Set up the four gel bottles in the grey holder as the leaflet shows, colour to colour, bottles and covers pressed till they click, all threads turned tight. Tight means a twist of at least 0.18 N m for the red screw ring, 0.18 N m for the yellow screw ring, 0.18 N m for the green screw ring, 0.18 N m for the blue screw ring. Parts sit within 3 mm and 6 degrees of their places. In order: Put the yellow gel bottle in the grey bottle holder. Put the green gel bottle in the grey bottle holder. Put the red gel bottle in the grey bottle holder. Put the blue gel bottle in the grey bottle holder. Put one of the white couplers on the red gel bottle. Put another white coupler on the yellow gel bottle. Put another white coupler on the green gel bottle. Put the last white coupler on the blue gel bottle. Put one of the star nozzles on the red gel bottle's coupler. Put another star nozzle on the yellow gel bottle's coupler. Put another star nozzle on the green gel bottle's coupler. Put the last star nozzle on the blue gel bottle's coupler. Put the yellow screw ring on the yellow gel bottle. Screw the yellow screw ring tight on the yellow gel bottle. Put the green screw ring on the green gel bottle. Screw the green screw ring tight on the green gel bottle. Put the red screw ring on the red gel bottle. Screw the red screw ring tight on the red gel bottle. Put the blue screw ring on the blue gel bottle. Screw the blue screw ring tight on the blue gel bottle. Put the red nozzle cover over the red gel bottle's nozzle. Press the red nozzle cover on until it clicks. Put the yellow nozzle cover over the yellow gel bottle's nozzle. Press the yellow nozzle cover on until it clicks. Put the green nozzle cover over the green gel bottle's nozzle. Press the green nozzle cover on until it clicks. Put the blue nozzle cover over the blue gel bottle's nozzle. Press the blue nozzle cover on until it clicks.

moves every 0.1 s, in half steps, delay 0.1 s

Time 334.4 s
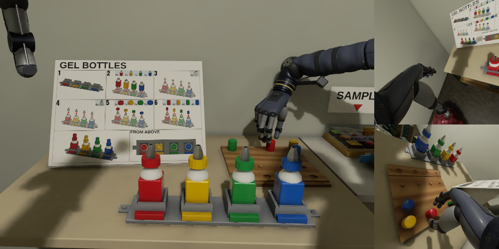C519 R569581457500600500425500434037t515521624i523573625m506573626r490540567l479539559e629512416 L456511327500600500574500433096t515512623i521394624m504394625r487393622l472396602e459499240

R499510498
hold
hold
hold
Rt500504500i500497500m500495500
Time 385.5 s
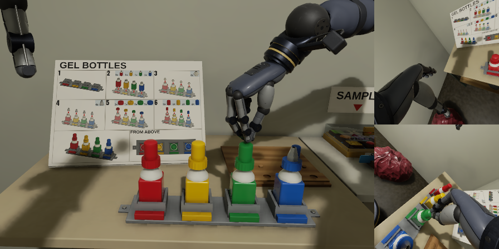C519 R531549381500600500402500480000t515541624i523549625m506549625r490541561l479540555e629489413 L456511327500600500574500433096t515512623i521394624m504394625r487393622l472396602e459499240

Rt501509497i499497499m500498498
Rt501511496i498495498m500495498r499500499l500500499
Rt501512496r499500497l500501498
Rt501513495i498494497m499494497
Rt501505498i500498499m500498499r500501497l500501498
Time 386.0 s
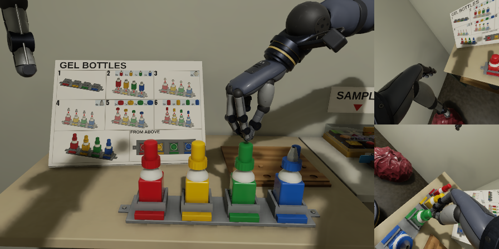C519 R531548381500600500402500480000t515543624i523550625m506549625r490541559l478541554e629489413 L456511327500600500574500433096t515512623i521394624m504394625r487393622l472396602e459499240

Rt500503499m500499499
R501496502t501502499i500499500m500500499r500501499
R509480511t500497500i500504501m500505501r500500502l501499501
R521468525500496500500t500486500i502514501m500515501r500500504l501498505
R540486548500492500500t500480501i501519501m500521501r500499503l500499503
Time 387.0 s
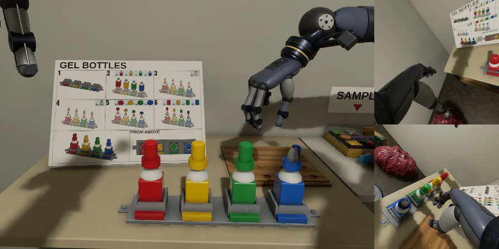C519 R550551404500600500405500469037t515521624i524573625m506573625r490539565l479539559e651500408 L456511327500600500574500433096t515512623i521394624m504394625r487393622l472396602e459499240

R564530578500488500500r500501501
R564530578500486500500
R564530578502486499500
R561530577502488499500
R561530577502488499500
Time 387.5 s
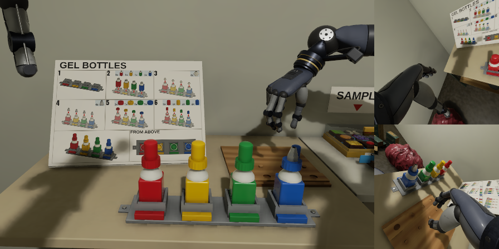C519 R567559425500600499409500458037t515520624i523572625m506573625r490540566l479539559e659506405 L456511327500600500574500433096t515512623i521394624m504394625r487393622l472396602e459499240

R562528579502488499500
R564530578500488500500e491498504
R560532571500488500500
R541538550502492499500
R522542526502496499500
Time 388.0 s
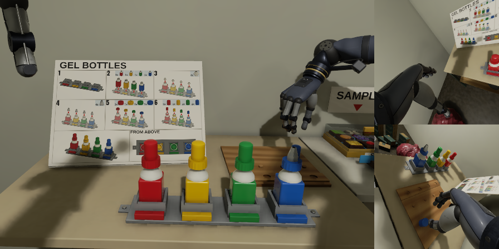C519 R583568444500600499414500449037t515520624i523572625m506573625r490540566l479539559e657507406 L456511327500600500574500433096t515512623i521394624m504394625r487393622l472396602e459499239

R508528512502498499500
R502510503
hold
hold
R500500500
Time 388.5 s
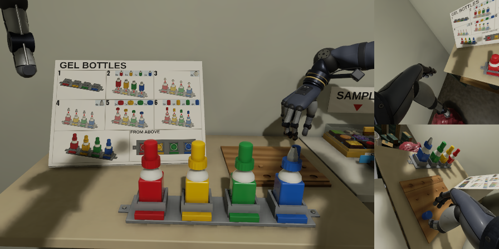C519 R584571445500600500414500448037t515520624i523572625m506573625r490540566l479539559e656507406 L456511327500600500574500433096t515512623i521394624m504394625r487393622l472396602e459499239

hold
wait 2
R500518500
R498536501
R498544501
R500542500
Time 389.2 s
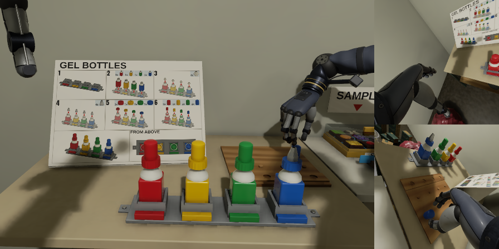C519 R584578446500600500414500448037t515520624i523572625m506573625r490540566l479539559e654509407 L456511327500600500574500433096t515512623i521394624m504394625r487393622l472396602e459499239

R501532502
R500520500
hold
hold
hold
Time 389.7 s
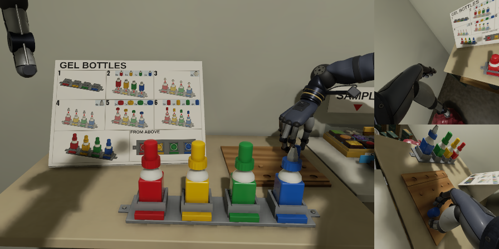C519 R584583446500600500414500448037t515520624i523572625m506573625r490540566l479539559e653510408 L456511327500600500574500433096t515512623i521394624m504394625r487393622l472396602e459499240

hold
Rt500505500i500496500m500497500
Ri500495500m500496500
Rt500505500i500495500m500496500
Rt500505500i500495500m500496500
Rt500504500i500495500m500496500
Rt500504500i500495500m500496500
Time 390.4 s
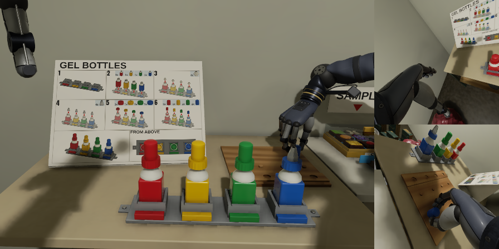C519 R584583446500600500414500448024t515527624i523566625m506567625r490540566l479539559e653510408 L456511327500600500574500433096t515512623i521394624m504394625r487393622l472396602e459499239

Rt500502500i500497500m500496500
Rt500499500i500500499m500496501
Rm500498500
Rt500507498i500496499m500499499
Rt501513497i499494499m500498498r500500497l501500498
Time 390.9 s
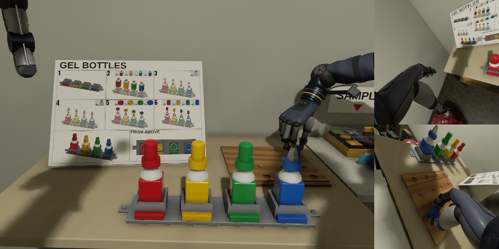C519 R584583446500600500414500448022t515526625i524564625m506563626r490540566l479539559e653509408 L456511327500600500574500433096t515512623i521394624m504394625r487393622l472396602e459499239

Rt500509498i500496500m500499499l501500497
Rt501509498i499495499m500497499r500500497
Rt501509498i499494499m500496499r500500497l501500497
Rt501510497m500495498r500500497
Ri499494498r500500497l500500498
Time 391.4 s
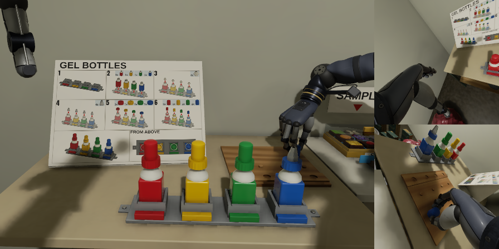C519 R584583446500600500414500448019t515529624i524563626m507564625r490540562l479539556e653509408 L456511327500600500574500433096t515512623i521394624m504394625r487393622l472396602e459499239

Rt502511497r500500497l500500498
R500498500i499493498l500501498
R500484496t502512497r500501498l500501498
R494466487
R481454460r500501499l500501499
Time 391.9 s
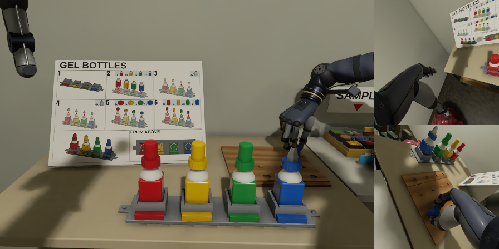C519 R583580445500600500414500448019t515529624i524562626m507563625r490540558l479540552e655509407 L456511327500600500574500433096t515512623i521394624m504394625r487393622l472396602e459499240

R468452432r499501499l500501499
R463452419t502513497
R462452418i499492498r500501499l500501499
R463452417m499495498r500501499
R463452417i498492497
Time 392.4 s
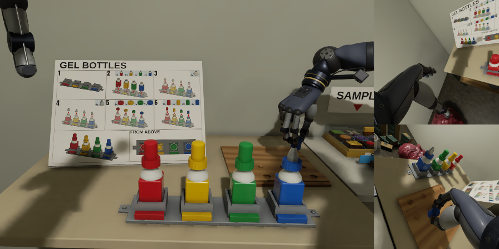C519 R575567426500600501414501448018t515529624i524563626m507564625r490542557l478541551e661508403 L456511327500600500574500433096t515512623i521394624m504394625r487393622l472396602e459499240

R462452415t502513496r500501499
R460450416t502514496i498492497e495486503 Le501500502
R462452418498498501500e485482507
R462452418e487482509
R462454418
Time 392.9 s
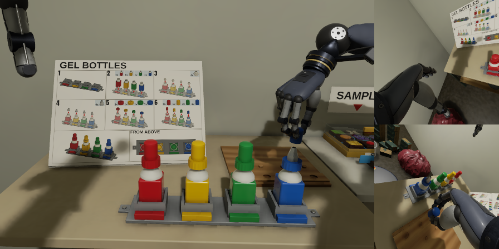C519 R564554403500600500415500448018t515530624i524563625m506563625r490543556l478542551e660505404 L456511327500600500574500433096t515512623i521394624m504394625r487393622l472396602e459499240

R462452418
R462454418
R465462423
R477490449
R489516476
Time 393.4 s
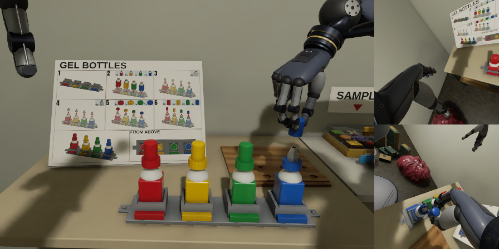C519 R554543382500600500415500448018t515530624i524563625m506563625r490543556l478542551e651499408 L456511327500600500574500433096t515512623i521394624m504394625r487393622l472396602e459499240

R497518492
R500508500
hold
hold
hold
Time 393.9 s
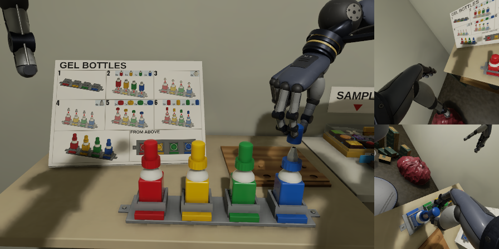C519 R553546380500600500415500448018t515530624i524563625m506563625r490543556l478542551e650499408 L456511327500600500574500433096t515512623i521394624m504394625r487393622l472396602e459499240

hold
hold
R501510497
R501520497e502496499
R502524499t501513496i499490497e502498499
R502524499
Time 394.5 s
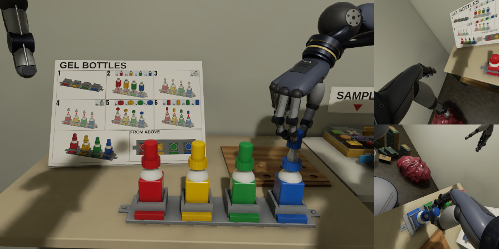C519 R553549380500600500415500448018t515530624i524563625m506563625r490543556l478542551e651499408 L456511327500600500574500433096t515512623i521394624m504394625r487393622l472396602e459499240

R500526500
R500524500
R500518500
R500514500
hold
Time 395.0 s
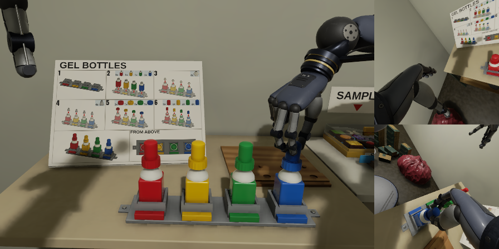C519 R553555380500600500415500448018t514529624i524562625m506563625r490543556l478542551e650501409 L456511327500600500574500433096t515512623i521394624m504394625r487393622l472396602e459499240

hold
Rt502510498i498493498m500497499
Rt501504500i499498500m500499500
Rt500499500i500501500m500501500
Rt500498500i501502500m500502500
Rt500497500i501503500m500504500
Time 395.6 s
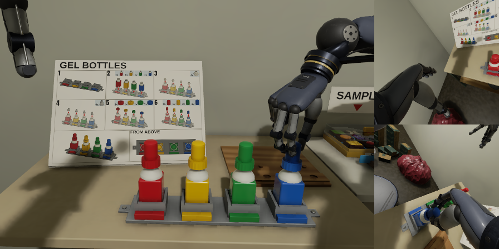C519 R553555380500600500415500448022t514527624i524563625m506565625r490543556l478542551e650501409 L456511327500600500574500433096t515512623i521394624m504394625r487393622l472396602e459499240

Rt500496500i500504500m500504500
Rt501494500i500509500m500507500r500500503l500499504
Ri499508500r500499503l500499503
Rr500498507l501498506
Rm500502501r500499503l500499503
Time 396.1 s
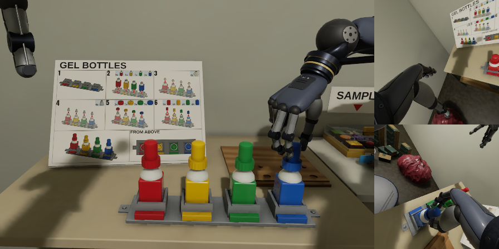C519 R553555380500600500415500448037t515521624i524573625m506572625r490541560l478540555e650501409 L456511327500600500574500433096t515512623i521394624m504394625r487393622l472396602e459499240

R500498500r500500502l500500503
R500488500r500500502l500500502
R500476500
R501470502r500500502
R501472502r500500502l501500501
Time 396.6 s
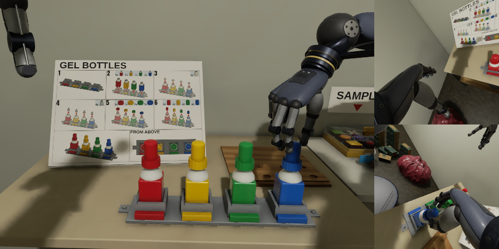C519 R553551380500600500415500448038t515520624i524573625m506574626r490541564l478539558e651500408 L456511327500600500574500433096t515512623i521394624m504394625r487393622l472396602e459499240

R501484502
R500494500
Rr500499501
hold
Rt500505500i500496500m500495500
Ri500495500
Rt500505500i500495500m500494500
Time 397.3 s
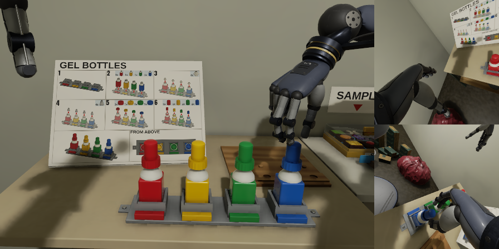C519 R554549380500600500415500448033t515523624i524571625m506571626r490540566l479539559e651500408 L456511327500600500574500433096t515512623i521394624m504394625r487393622l472396602e459499240

Rt500505500i500495500m500494500
Rt500504500i500495500m500494500
Rt500504500i500495500m500494500
Rt500504500i500495500m500494500
Rt500504500i500495500m500494500
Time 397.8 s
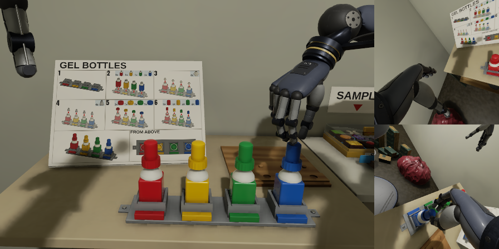C519 R554549380500600500415500448018t515529625i524563626m506562626r490540566l479539559e651500408 L456511327500600500574500433096t515512623i521394624m504394625r487393622l472396602e459499240

Rt500505500i500494500m500494500
Rt500505500i500494500m500494500
Rt500505500i500494500m500494500
Rt500505500i500494500
Rt500505500i500495500
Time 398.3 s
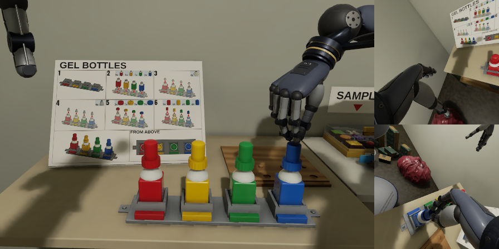C519 R554549380500600500415500448002t515537625i524555626m506552626r490540566l479539559e651500408 L456511327500600500574500433096t515512623i521394624m504394625r487393622l472396602e459499240

Rt500505500
Rt500503499i499497499m500498499
Rt500506498i499496498m500497498r500500499
Rt501510496i499495498m500495497r500500497l500500498
R500502500t500504499i500498499m500498499
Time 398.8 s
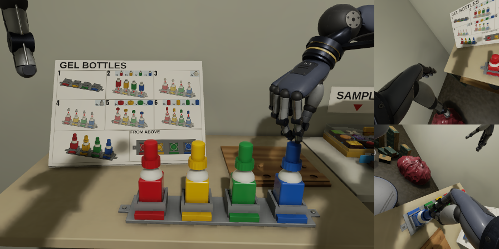C519 R554549380500600500415500448000t515541624i524550625m506550625r490540565l479539559e651500408 L456511327500600500574500433096t515512623i521394624m504394625r487393622l472396602e459499240

Rr500500497l500500497
Rr500500497
Rr500501498l500501498
R502508499
R502516499
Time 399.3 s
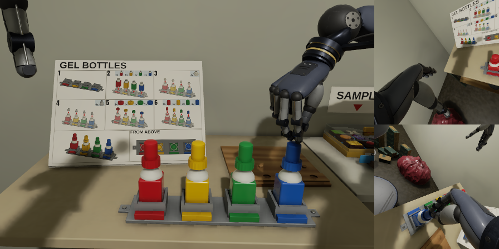C519 R554549380500600500415500448000t515542624i524550625m506550625r491540561l478540555e651500408 L456511327500600500574500433096t515512623i521394624m504394625r487393622l472396602e459499240

R500522500i499497499m500496499
R501528502t501507498i499496499m500495499
R502528503m500496499
Rt501509497
hold
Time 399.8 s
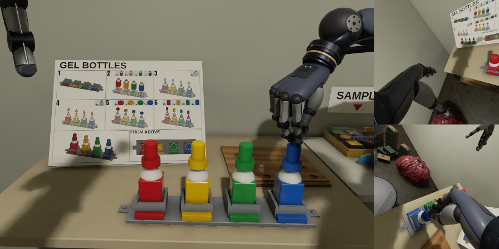C519 R553550380499600500415499448000t515539625i523547624m506547625r491541561l478540555e651500408 L456511327500600500574500433096t515512623i521394624m504394625r487393622l472396602e459499240

hold
hold
R502528503
R503528505
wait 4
R502518503
R504506502
R504498502
R503490501t501507498i499500500m500500499
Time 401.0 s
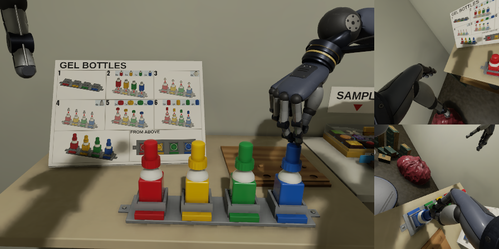C519 R553550380500600500415500448000t515540624i524548625m506548625r491541561l478540555e651501408 L456511327500600500574500433096t515512623i521394624m504394625r487393622l472396602e459499240

R502488499i499499499
Rt501508497i499498499m499498498
Rt501510496i499496498m499496498r499501499
R498500501t501512496i498495498m499495498r499501498l500500498
Rt501512496i498494498m500495498r500501498l500501498
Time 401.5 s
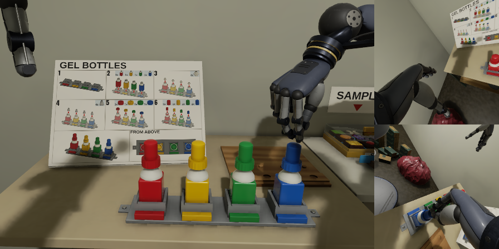C519 R554548380500600500415500448000t515542624i524550625m506549625r490541560l478541554e651500408 L456511327500600500574500433096t515512623i521394624m504394625r487393622l472396602e459499240

Rt501513495m500495497r500501497l500501498
Rt500505499i499497499m500498499l500501498
Rt500501499i500499499m500500499
Rm499500500r500500501l501499501
Rr500499503l501499503
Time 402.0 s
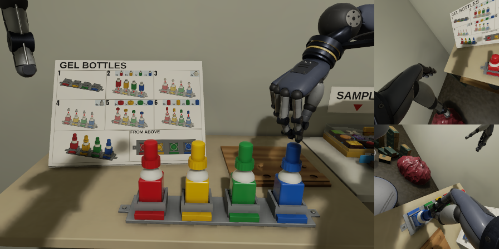C519 R554548380500600500415500448000t515541624i524550625m506550625r490542557l478541552e651500408 L456511327500600500574500433096t515512623i521394624m504394625r487393622l472396602e459499240

R502494499t500502499i500499500m500501500r500500502l500500501
R507476496t500493501i501508502m501509501r500499503l500500502
R514458489t500480501i501520501m501521501r500498504
R529450479t500474501i501526500m500526500l501497504
R542450469t500480500i500521499m500520500r500499503l501498504
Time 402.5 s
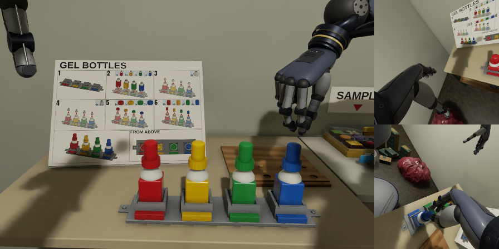C519 R557541377500600500415500448029t515525625i525568626m506569626r490540563l478540556e654500407 L456511327500600500574500433096t515512623i521394624m504394625r487393622l472396602e459499240

R547452465i499511499r500500502
R547454465r500500502
R547456465l500500501
R542460469r500501501
R528472477
